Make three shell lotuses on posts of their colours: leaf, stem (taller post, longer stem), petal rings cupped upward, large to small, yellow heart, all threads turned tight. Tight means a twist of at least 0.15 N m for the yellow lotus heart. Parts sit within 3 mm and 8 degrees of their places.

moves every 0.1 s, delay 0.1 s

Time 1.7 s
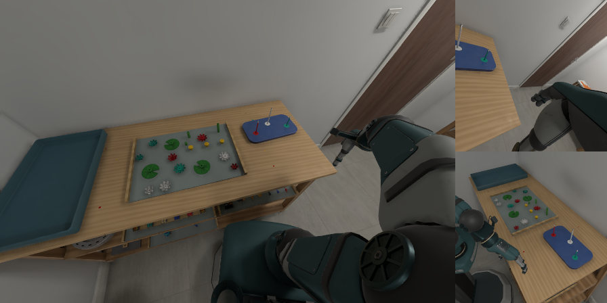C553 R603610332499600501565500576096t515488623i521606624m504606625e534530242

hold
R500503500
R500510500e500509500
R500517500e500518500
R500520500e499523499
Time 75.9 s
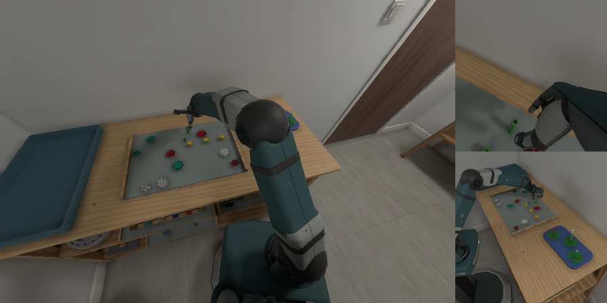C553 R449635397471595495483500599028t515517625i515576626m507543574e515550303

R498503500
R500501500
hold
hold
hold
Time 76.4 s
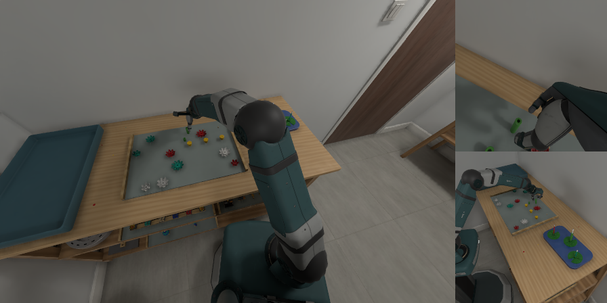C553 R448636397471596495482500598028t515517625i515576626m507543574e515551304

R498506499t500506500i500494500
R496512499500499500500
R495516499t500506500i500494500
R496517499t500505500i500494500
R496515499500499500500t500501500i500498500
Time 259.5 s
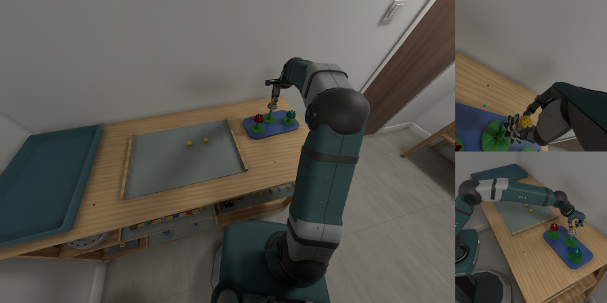C553 R560615422500600500511500599009t511528625i519559626m507545570e551546307

Rt504499500i498502500
Rt502496500i499505500
hold
Rt497498500i504503500
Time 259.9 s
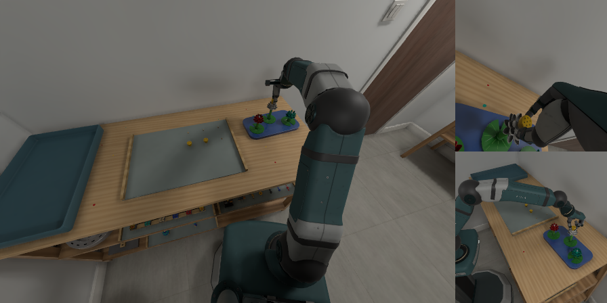C553 R560615422500600500511500599014t515525625i516563626m507545570e551546307

Rt490501500i509499500
Rt486505500i513495500
Rt488507500i511493500
Rt496508499i505492499
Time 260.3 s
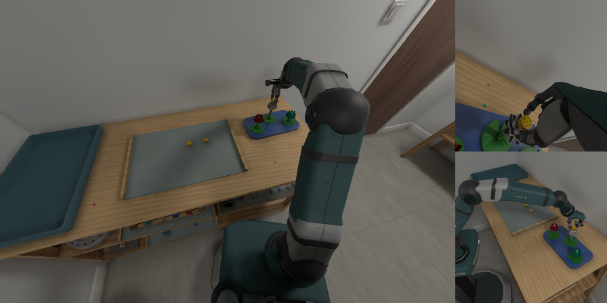C553 R560615422500600500511500599012t503526625i527561626m507545570e551546307

Rt505511499i497489498
Rt510514498i492486496
Rt512509499
Ri493490496
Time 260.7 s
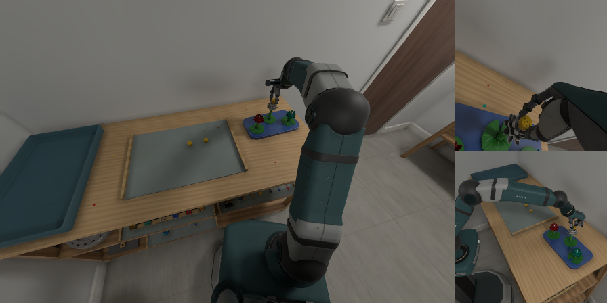C553 R560615422500600500511500599001t503533624i528555626m507545570e551546307

Rt512508499
Rt512509498i494489495
Rt511511497i494489494
Rt512512496i494488494
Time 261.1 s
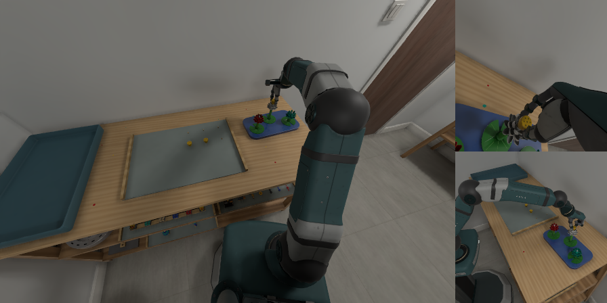C553 R560615422500600500511500599006t506530625i525557626m507545570e551546307

hold
Rt510514496i496487495
Rt509515496
Rt504500500i497501500
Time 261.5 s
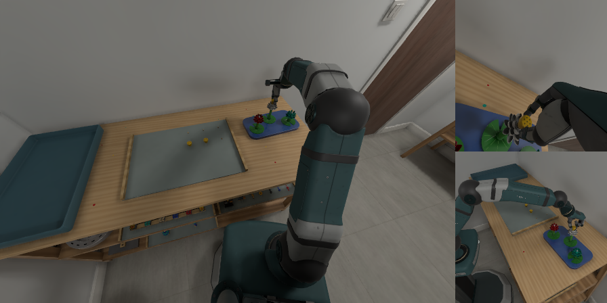C553 R560616422500600500511500599009t512528625i519559626m507545570e551546307

Rt502497499i499503500
R500500500t501496499i499505500
Rt498497500i502503500
Rt492500500i507501500
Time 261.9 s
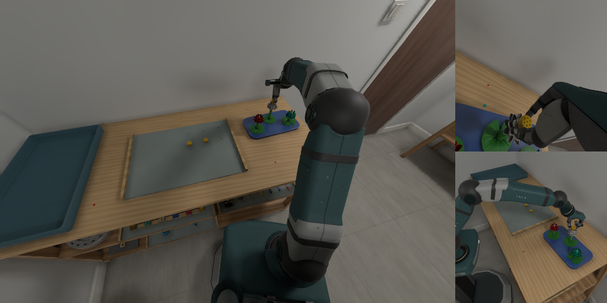C553 R560615422500600500511500599014t515524624i516563626m507545570e551546307

Rt487504500i512497500
Rt487507500i513494500
Rt493508500i508493500
Rt502510499i500490498
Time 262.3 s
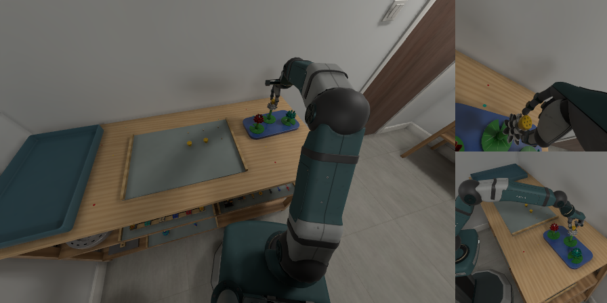C553 R560616422500600500511500599010t501528625i530560626m507545570e551546307

Rt509513499i493487496
Rt511513498i492486495
Rt511508499i493489496
Rt512507499
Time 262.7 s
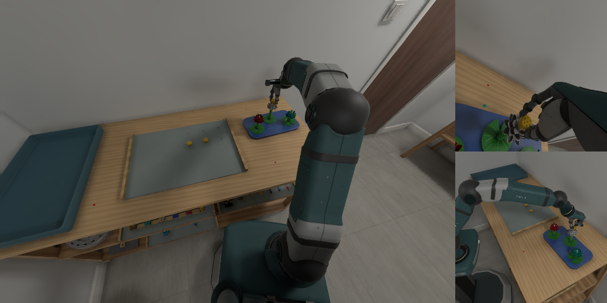C553 R560615422500600500511500599001t503534624i528555626m507545570e551546307

Ri493489495
Rt513509498i494489495
Rt513510497i494489495
Rt513512496i495488494
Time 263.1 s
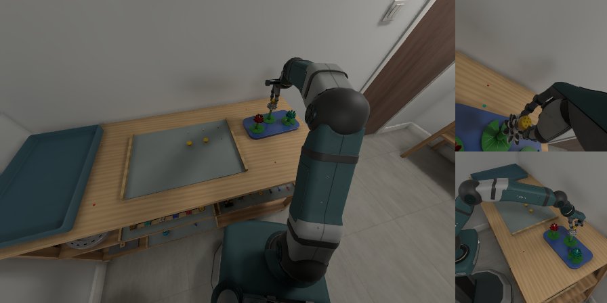C553 R560615422500600500511500599006t506530625i524558626m507545570e551546307

Rt512513496i495487495
hold
Ri498486495
R500500500t502498500i498502500
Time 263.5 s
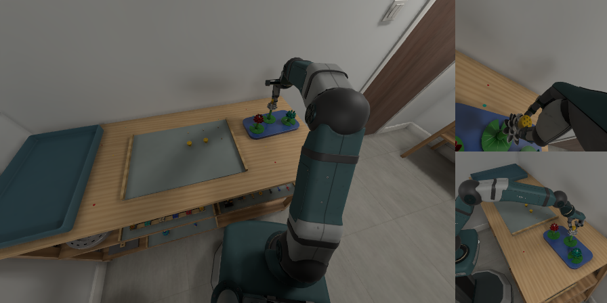C553 R560616422500600500511500599010t514527625i517560626m507545570e551546307

Rt501496500i499505500
Rt500496500i501505500
Rt495498500i505502500
Rt489502500i510498500
